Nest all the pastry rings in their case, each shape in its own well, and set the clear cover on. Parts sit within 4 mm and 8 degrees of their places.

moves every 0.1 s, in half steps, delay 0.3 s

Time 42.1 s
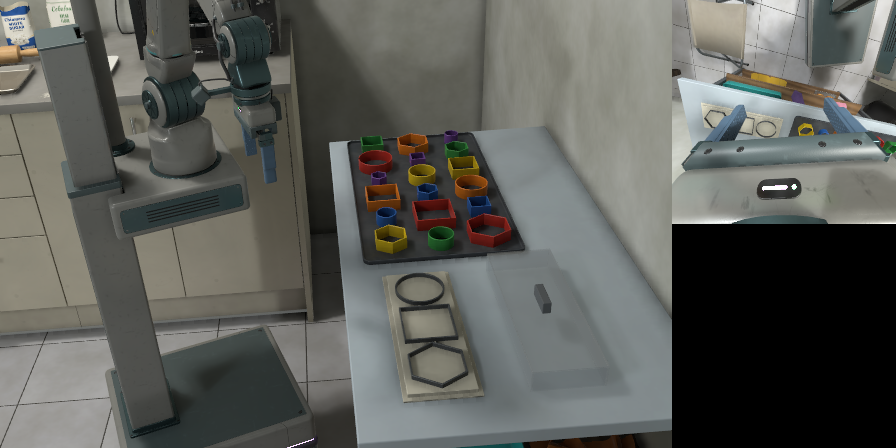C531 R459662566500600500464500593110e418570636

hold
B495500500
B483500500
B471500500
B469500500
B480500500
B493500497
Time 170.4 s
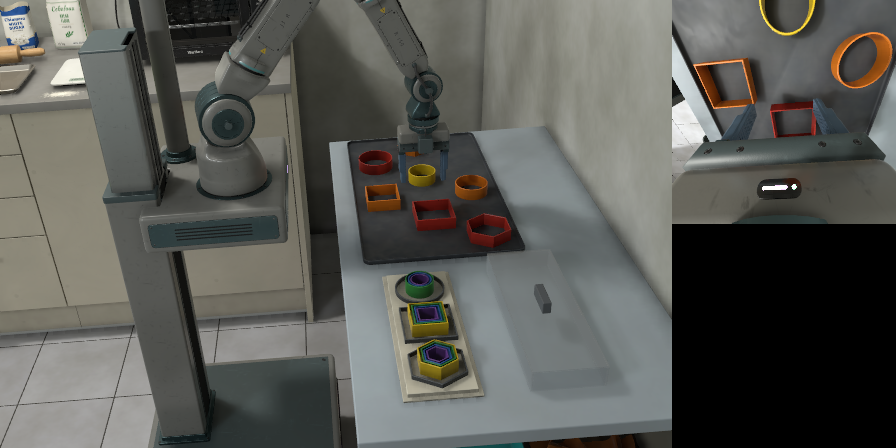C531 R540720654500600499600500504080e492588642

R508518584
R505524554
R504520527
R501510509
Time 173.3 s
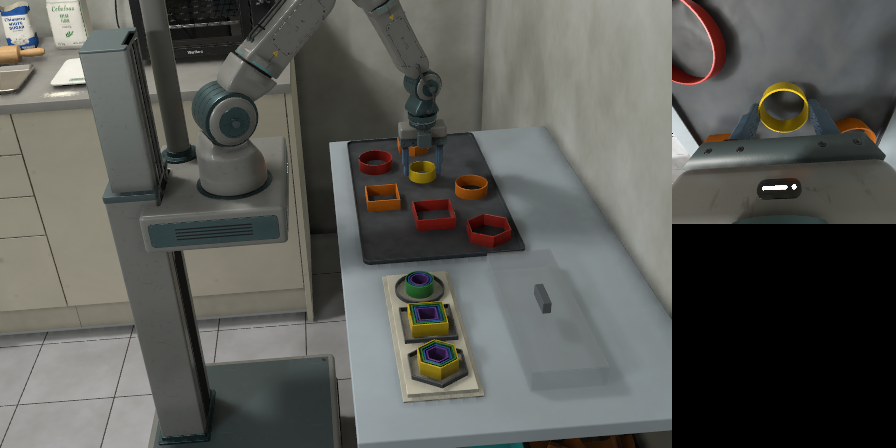C531 R542730681500600500600500504066e497598661

R492466416e482468442
R488478400
R485488389
R486494386
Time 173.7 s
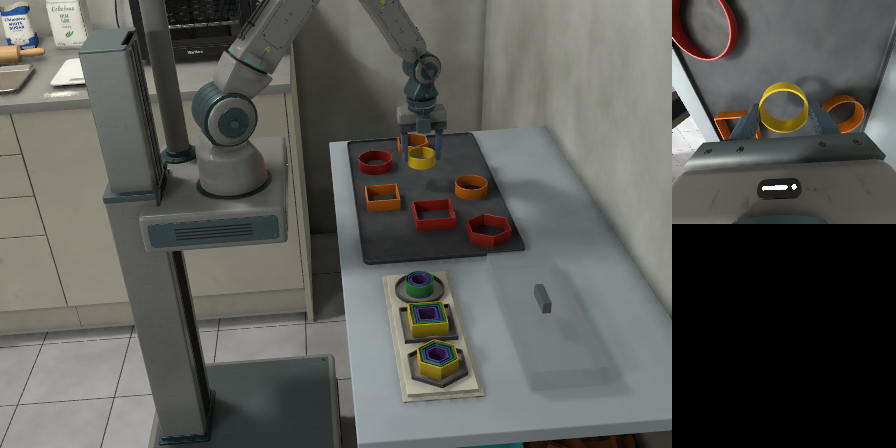C531 R541718674500600500600500504066e491590654

R486500384
R488500382
R485500382
R484500383
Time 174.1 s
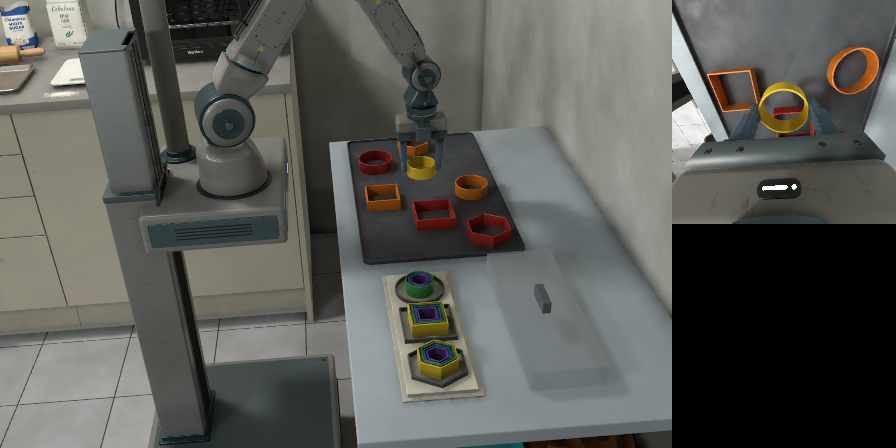C531 R538715652500600500600500504066e489585642

R485500382
R486500384
R486500384
R486500384e493504432
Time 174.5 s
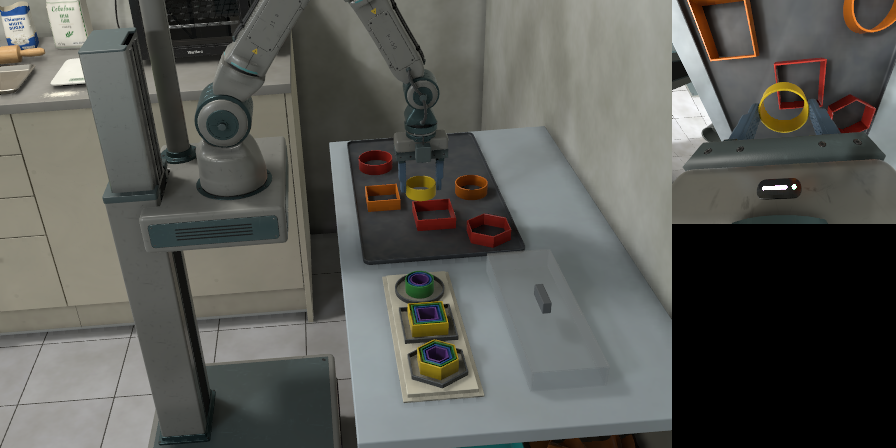C531 R536715629500600500600500504066e488583630

R485500382
R485500382
R486500384
R486504384
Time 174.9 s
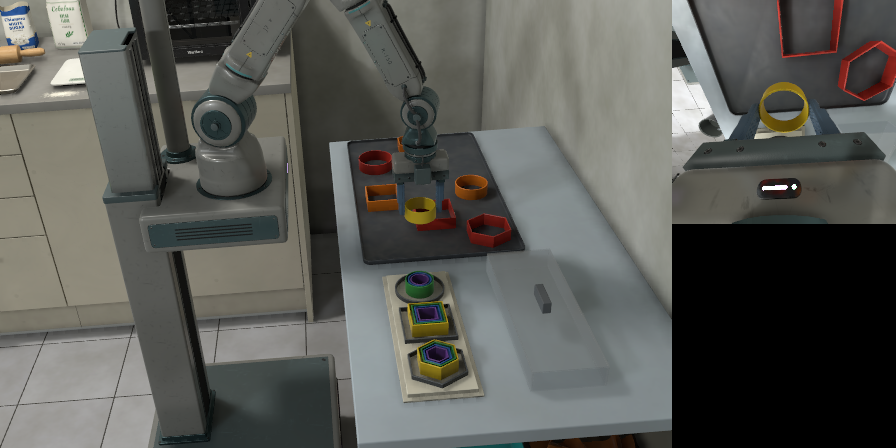C531 R533715605500600500600500504066e486583617

R487510388
R488518400
R492524431
R495528460
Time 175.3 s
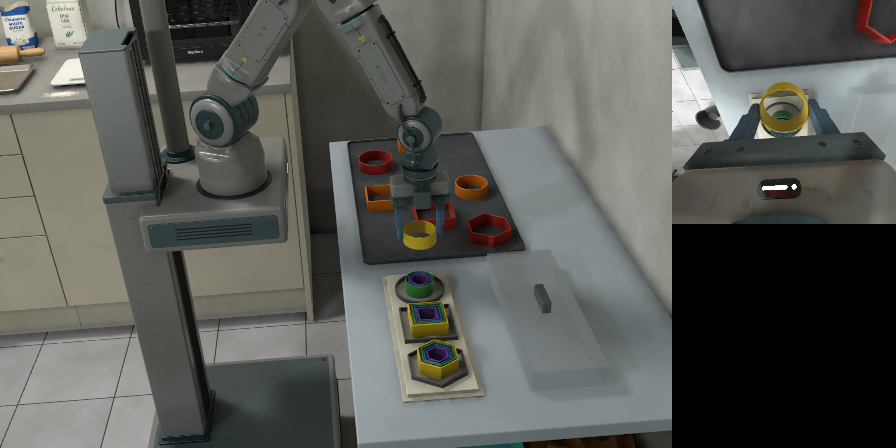C531 R531715581500600500600500504066e485585604

R499518484
R499508496
hold
hold
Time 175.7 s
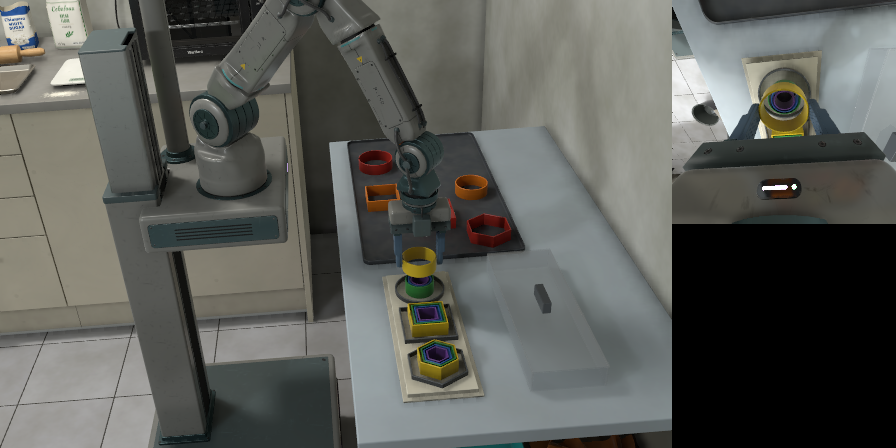C531 R529720565500600500600500504066e486590595

hold
R500510500
R502522499
R502530499
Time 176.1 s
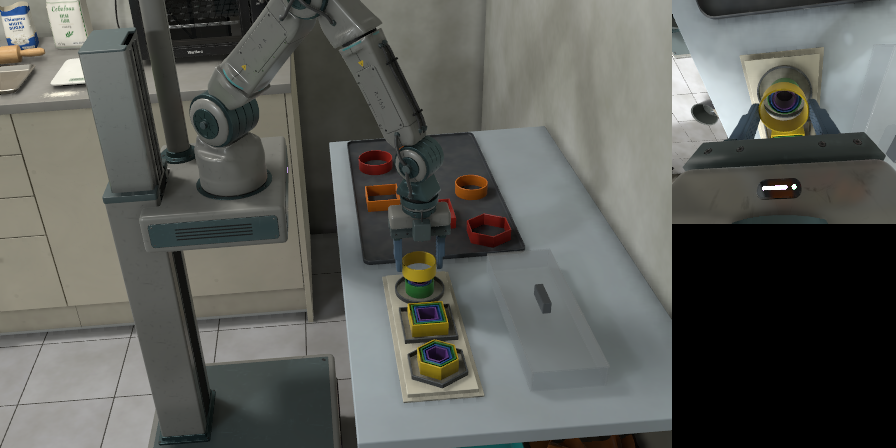C531 R529721565500600499600500504066e487591594

R501530502
R501530502
R500530500
R500526500
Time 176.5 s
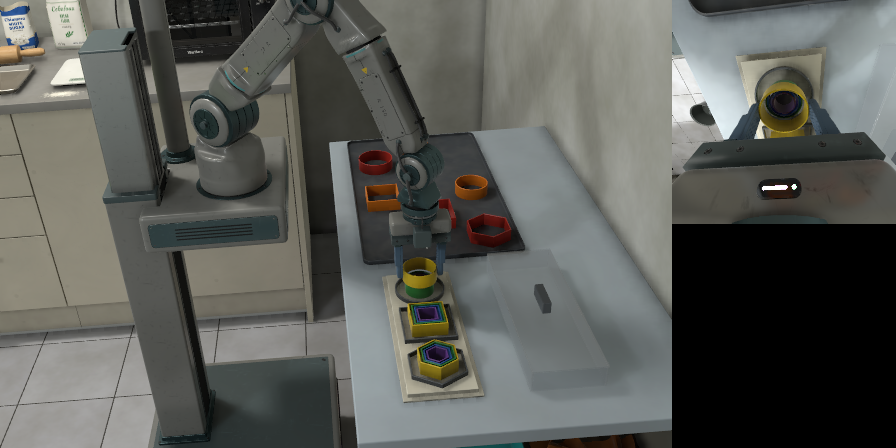C531 R529725565500600500600500504066e489593593

R500518500
R500510500
hold
hold
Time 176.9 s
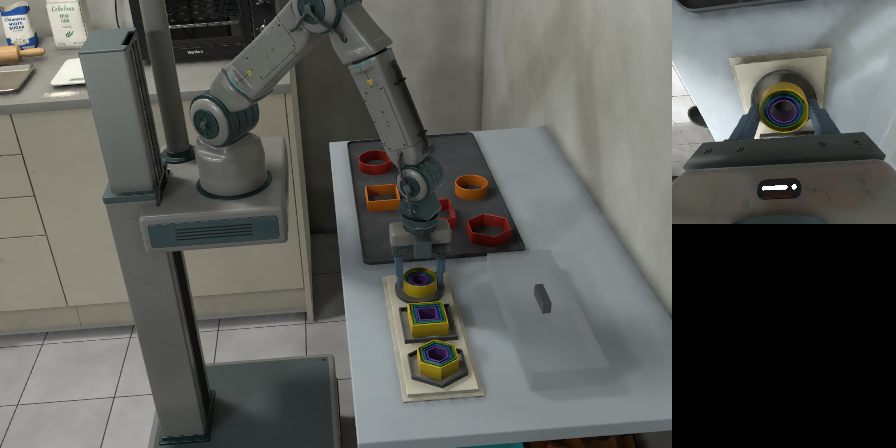C531 R530731565500600499600500504066e492596591

hold
hold
R500500500500500500510
R500500500500500500508
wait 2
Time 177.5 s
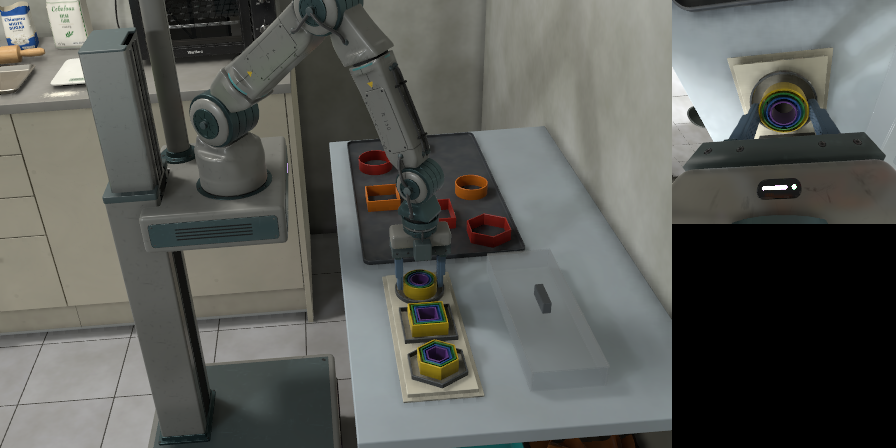C531 R530732565500600499600500504066e493597590

R498490501
R498472501
R501456512
R503452529
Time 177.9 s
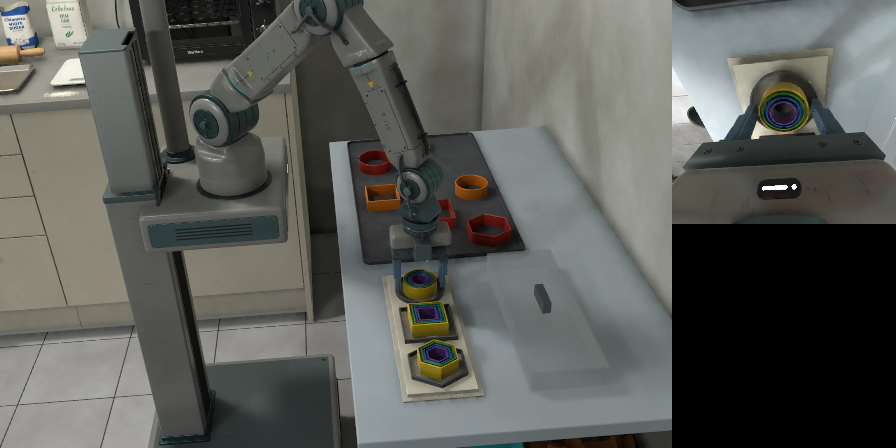C531 R530732565500600499600500504074e493597590

R505456554500500500516
R506468580
R508480601e494474555
R509490613
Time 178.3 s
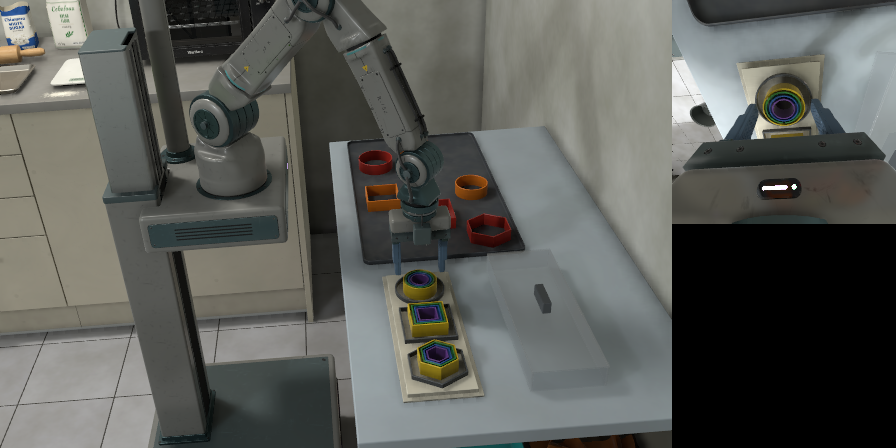C531 R530723569500600499600500504074e489592594

R509496617
R509498617
R509500617
R509500617
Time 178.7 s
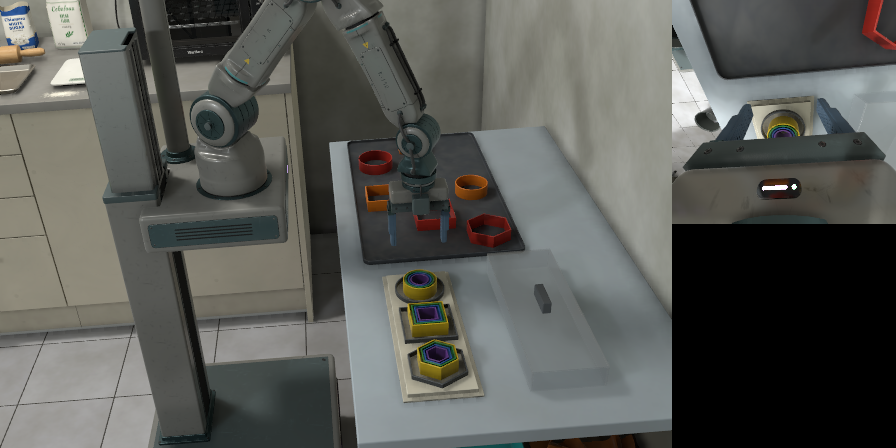C531 R531719589500600499600500504090e488587606

R509500617
R509500617
R508500615
R509500617
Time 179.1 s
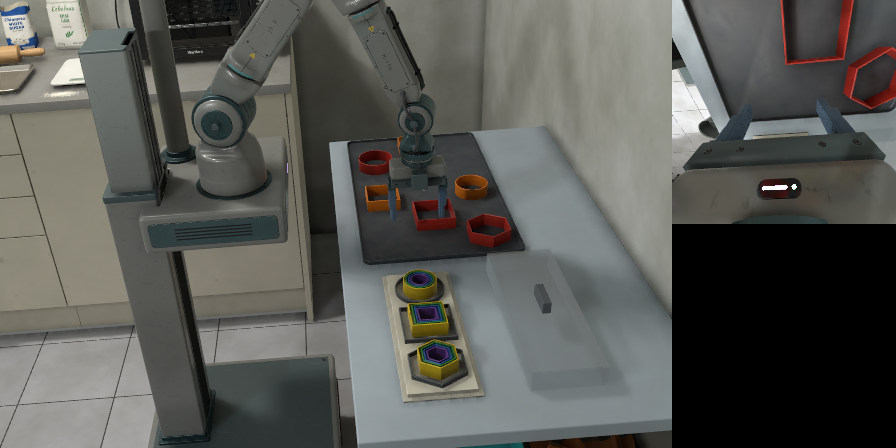C531 R533719613500600499600500504090e489585620

R509500617
R509500617
R509500617e500508558
R509500617
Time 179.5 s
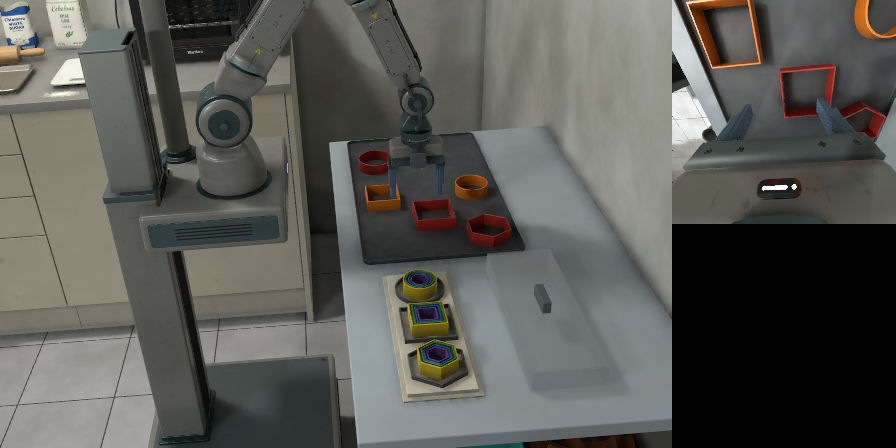C531 R534719637500600499600500504090e490585634

R509500617
R508500615
R509500617
R508500615
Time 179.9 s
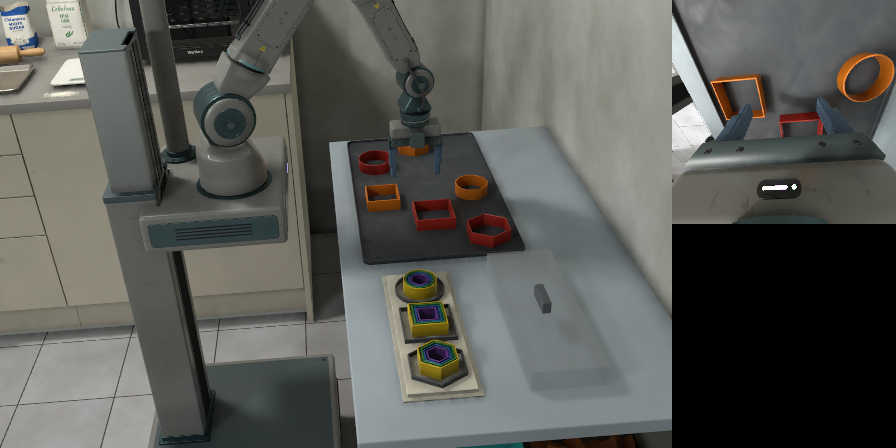C531 R536719660500600499600500504090e490587647

R509500617
R509500617
R511500616
R509502617
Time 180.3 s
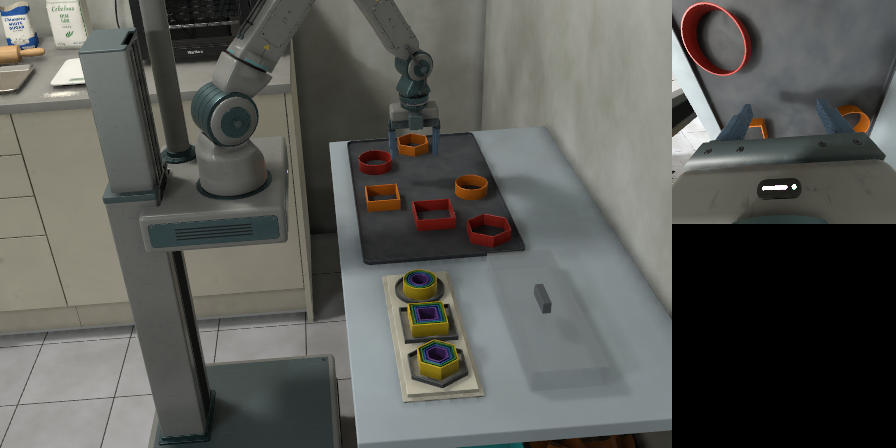C531 R537719684499600499600501504090e489590660

R509506613
R507512606e506544552
R508518586e509542542
R505524557e509536530
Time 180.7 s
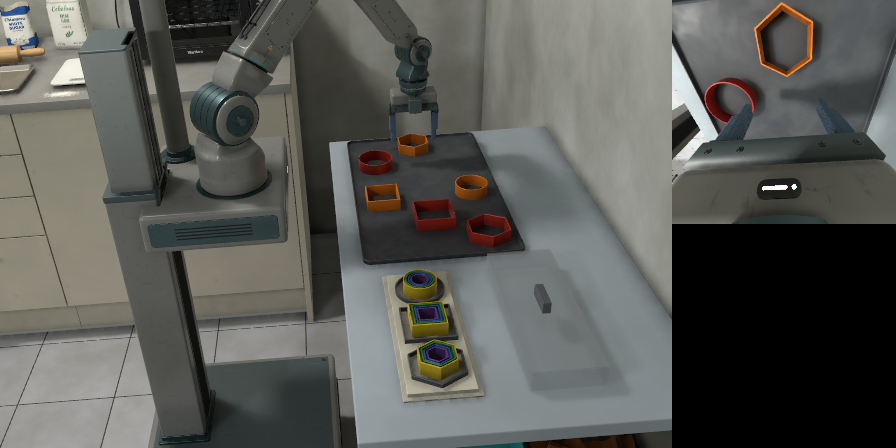C531 R538720708499600499600501504090e488597673

R502522528
R501512509
hold
hold
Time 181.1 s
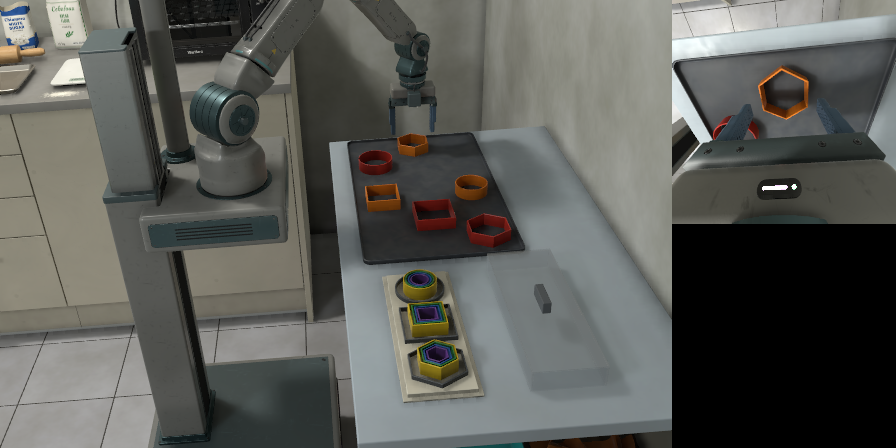C531 R539724724499600499600501504090e489605682

hold
R499520498
R501540497
R501548497
R502540499
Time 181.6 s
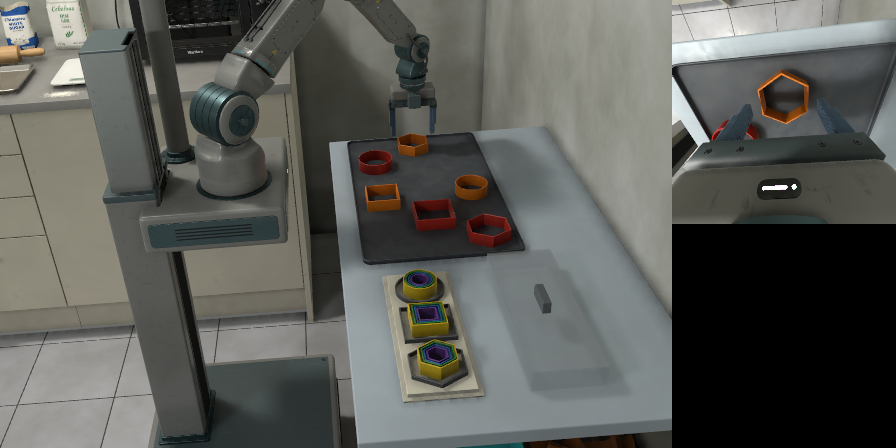C531 R540725724500600500600500504090e490607683

R499522498
hold
R500500500
R500500500500500500483
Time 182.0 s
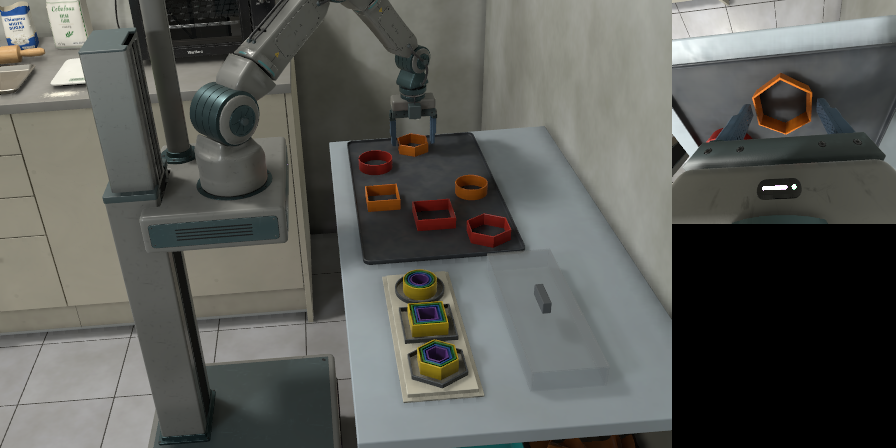C531 R540733724499600500600501504090e492611685

hold
hold
hold
hold
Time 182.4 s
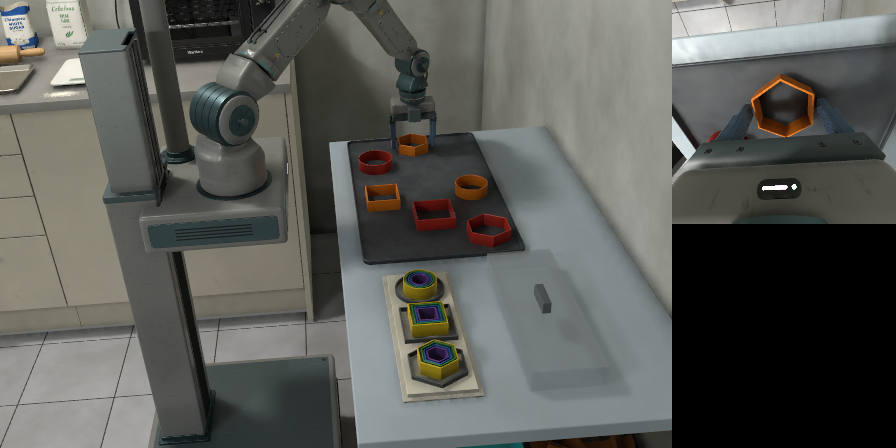C531 R540734724499600500600501504075e493612685

R500498500500500500497
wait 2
R500500500
hold
R500490500
R500468500
R499448496
R498436487
R499436469
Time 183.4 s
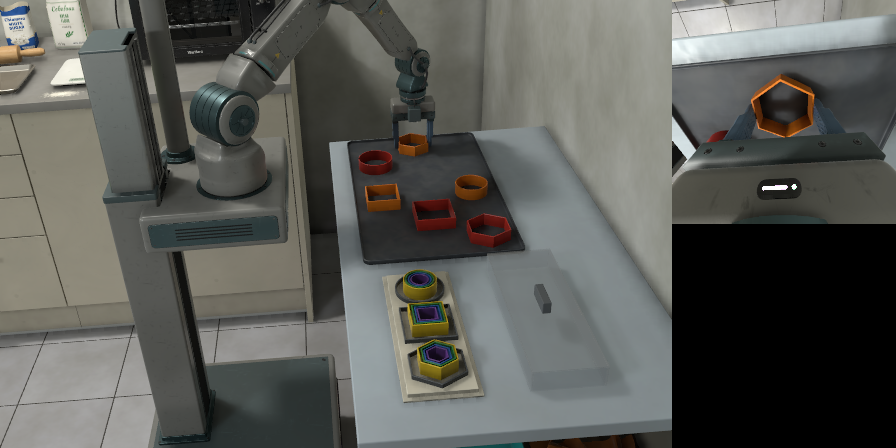C531 R540732724499600500600501504075e492610685

R498444451
R496458426
R495472407500500500500
R494484391
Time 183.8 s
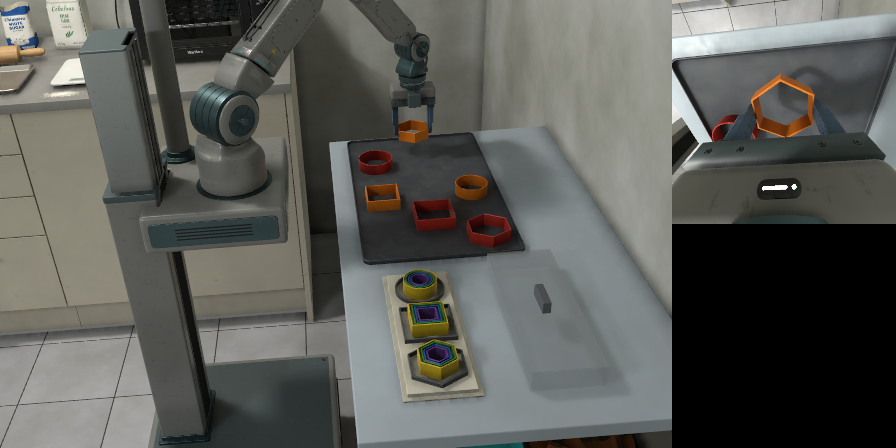C531 R539722721500600500600500504075e489604681

R494492384
R494498381e504468435
R495500382
R494500381
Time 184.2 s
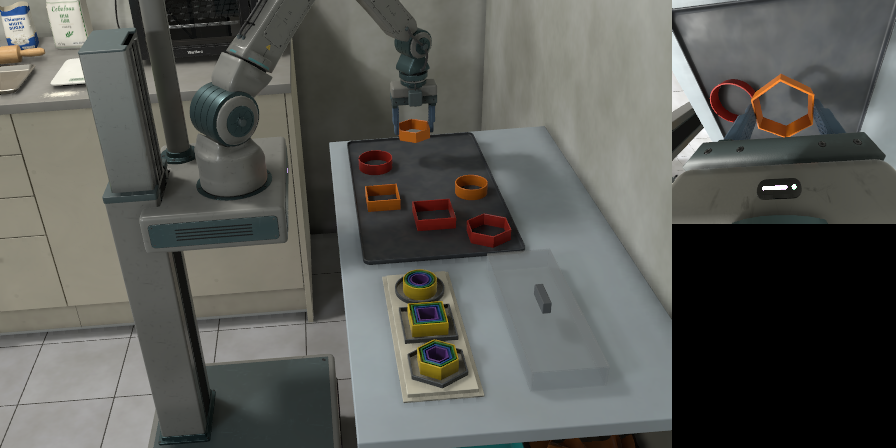C531 R539715704500600500600500504075e487594671

R494500381
R494500381
R494500381
R494500381
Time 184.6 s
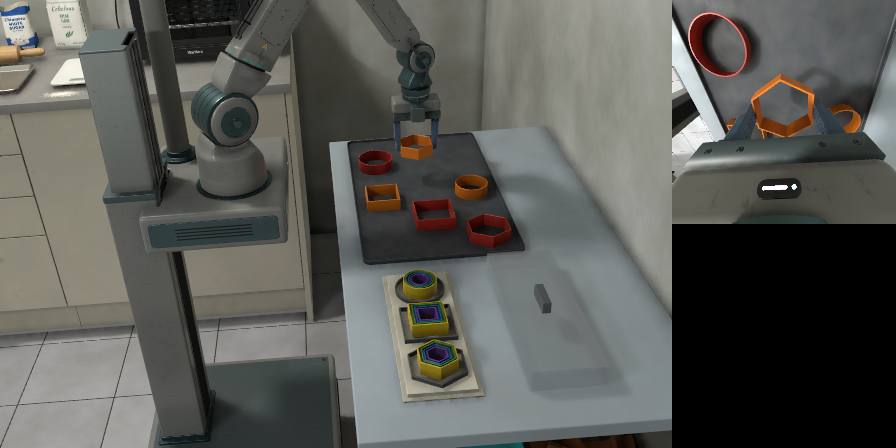C531 R538715677500600500600500504075e487587655

R494498381
R494498381
R495500382
R494500384
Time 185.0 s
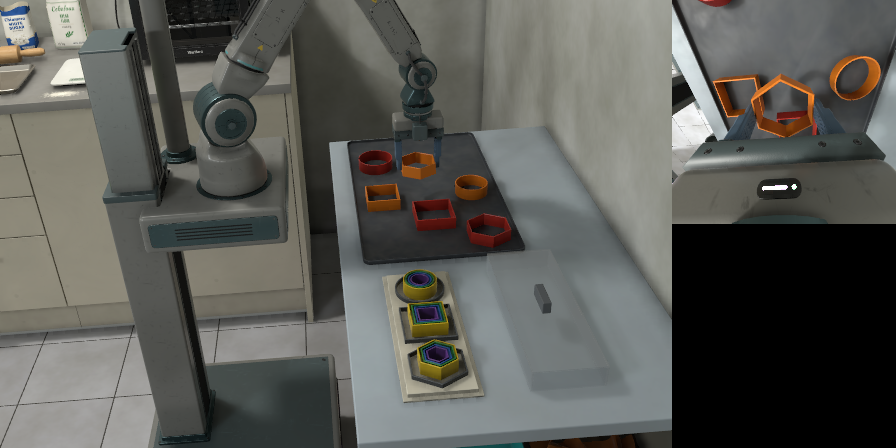C531 R537715656500600500600500504075e487585645

R495500382
R494500381e499500431
R494500381
R494500381
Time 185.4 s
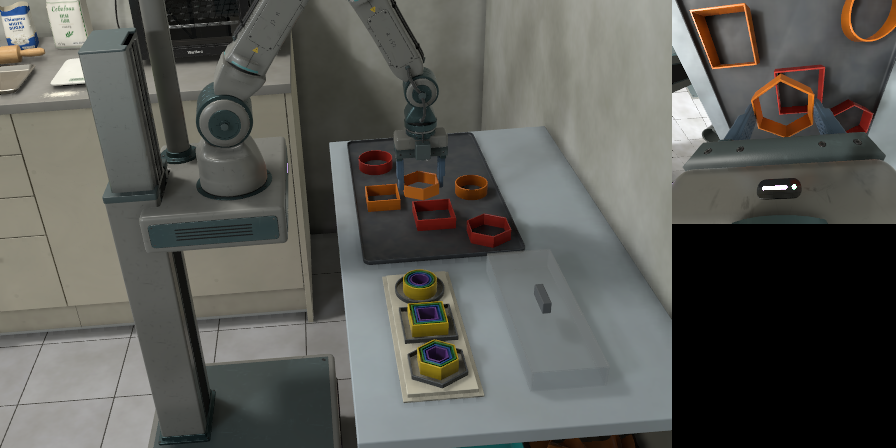C531 R536715632500600500600500504075e488583633

R494500384
R495500382
R494500381
R494500381
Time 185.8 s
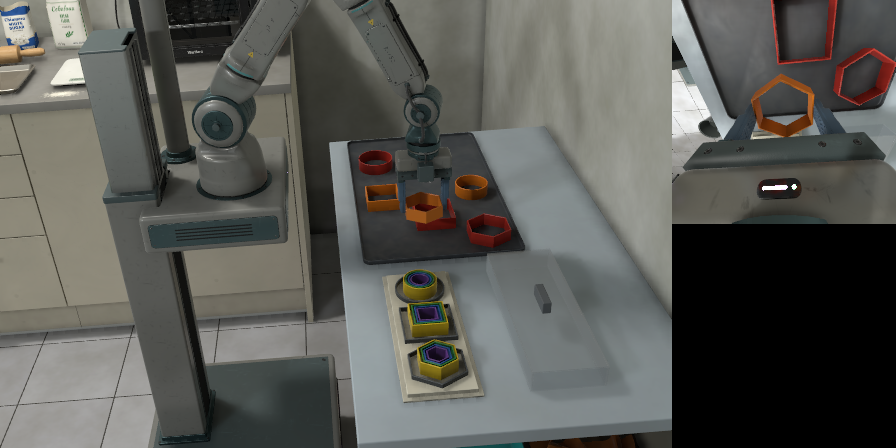C531 R535715607500600500600500504075e488584619

R493500382
R494500381
R494500381
R495500382
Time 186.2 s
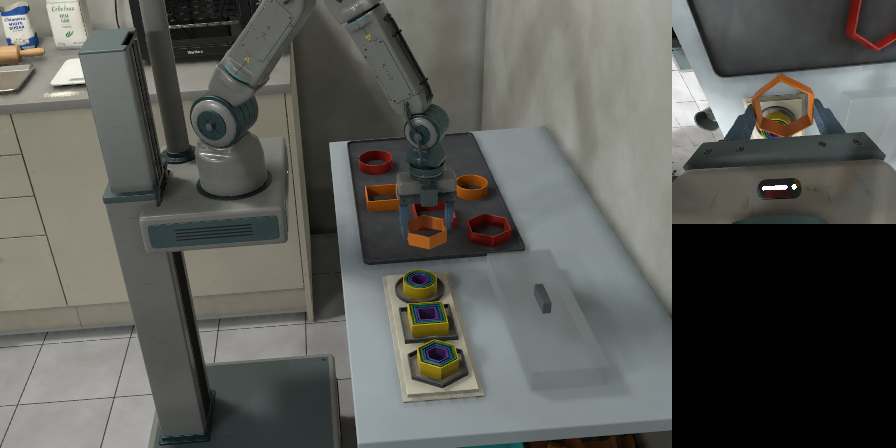C531 R535715580500600500600500504075e487587604

R495500382
R494500381
R494500381e493536432
R494500381
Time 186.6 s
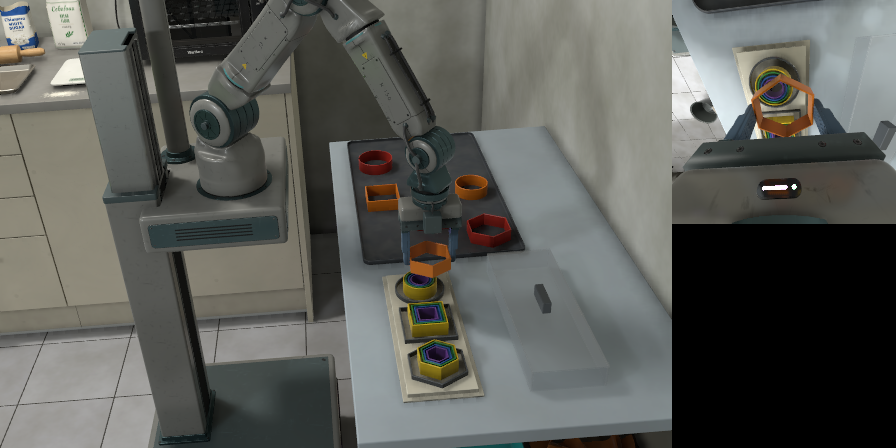C531 R534715559500600500600500504075e487591595

R495502382500500500500
R496506387
R495514392
R494522412
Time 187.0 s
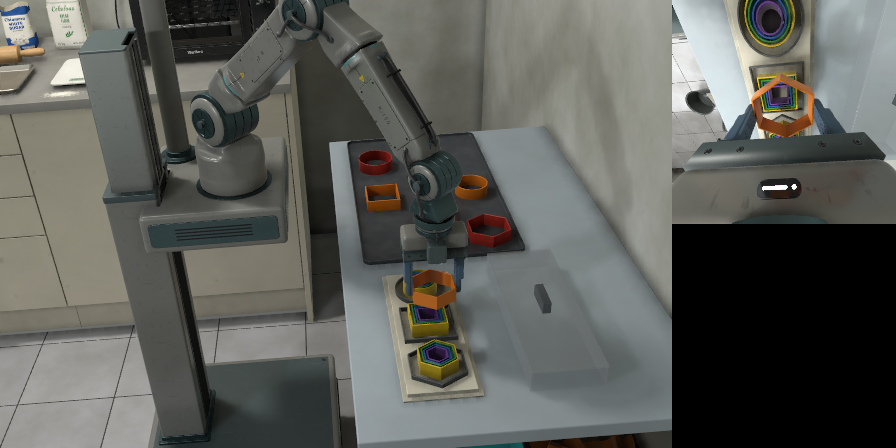C531 R533715535500600500600500504075e487598581

R498528443
R501524473
hold
R499502498
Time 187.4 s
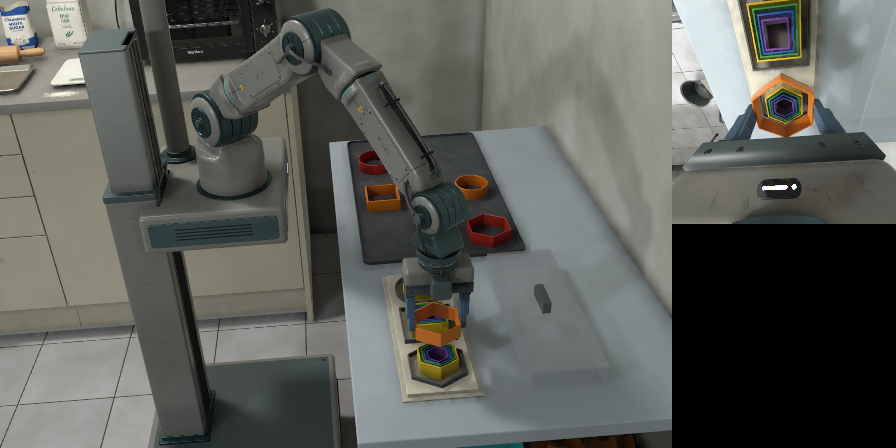C531 R532718513500600500600500504075e487609570

hold
hold
R500512500
R499522498
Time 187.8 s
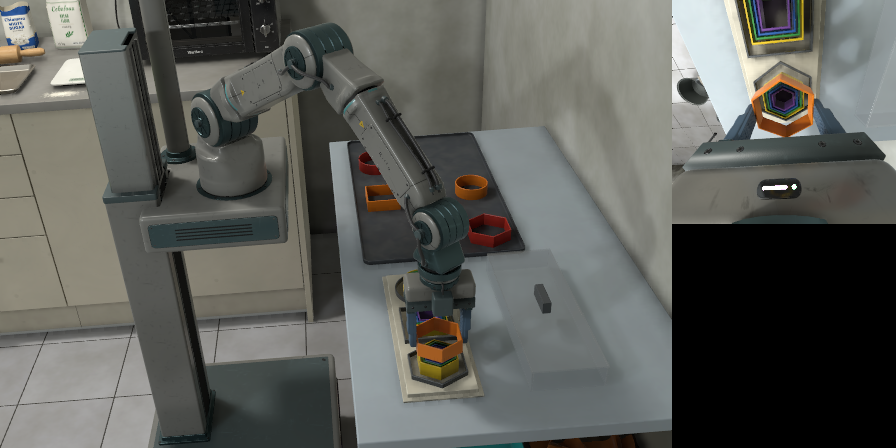C531 R532721510500600500600500504075e487613567

R499530498
R501530497
R500530500
R501530502
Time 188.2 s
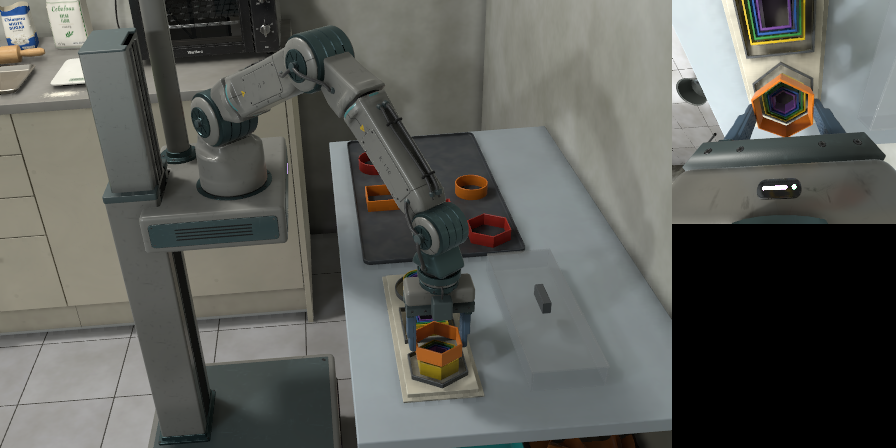C531 R532724510500600500600500504075e488614567

R500526500
R500518500
R500510500
hold
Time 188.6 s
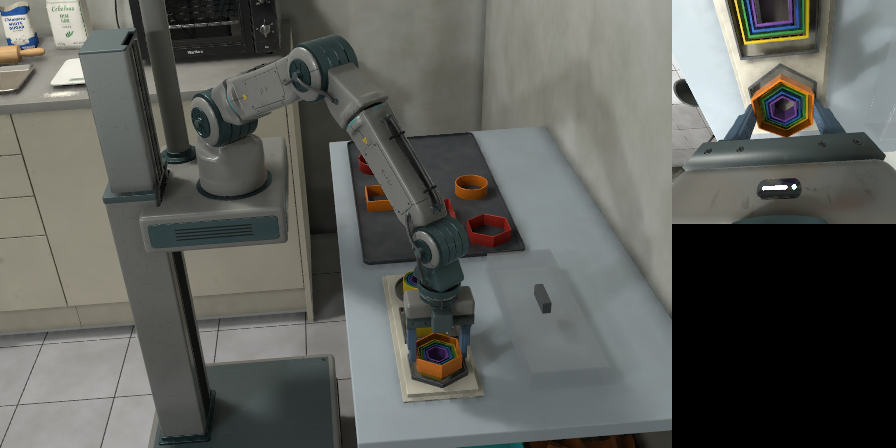C531 R532730510500600500600500504075e489617565

hold
hold
R500500500500500500509
hold
hold
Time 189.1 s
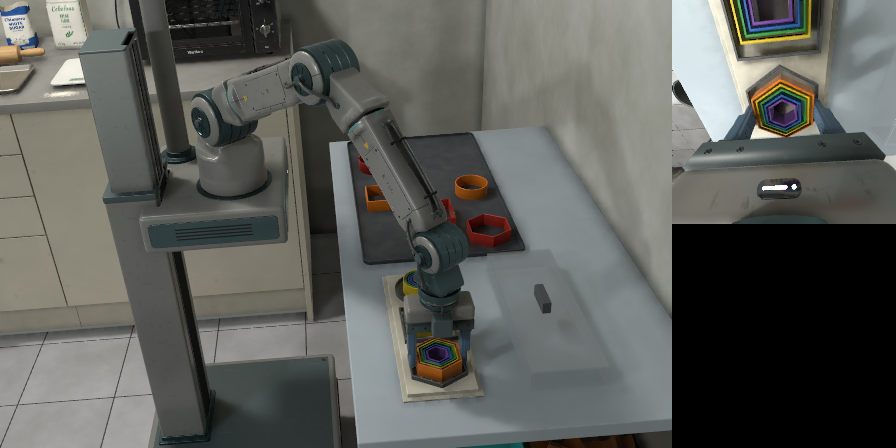C531 R532732509500600500600500504075e490619564

hold
R500490500
R498470501
R498456511
R497452528
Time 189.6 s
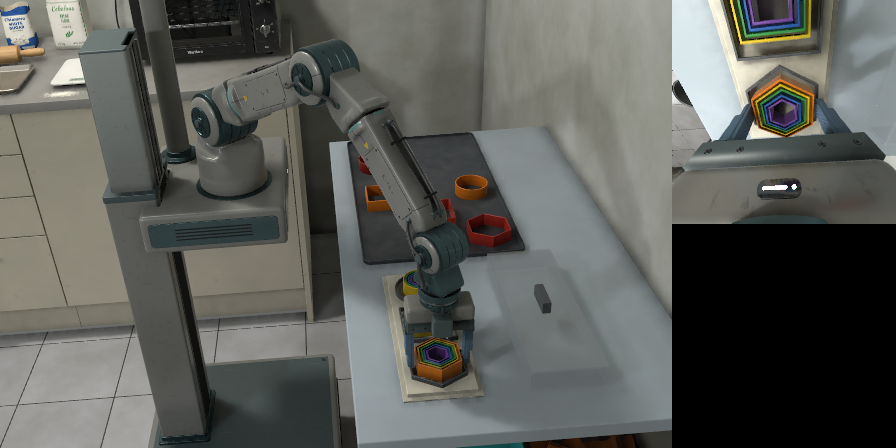C531 R532732509500600500600500504084e490619564

R496458555500500500506
R493466582
R490478603
R490490613
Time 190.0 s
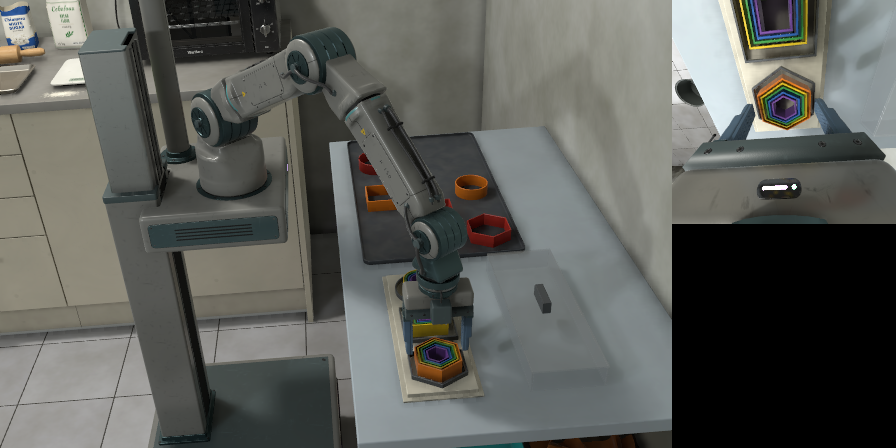C531 R532725512500600500600500504084e488613567

R489498616
R487500617e493454553
R489498616
R489498616
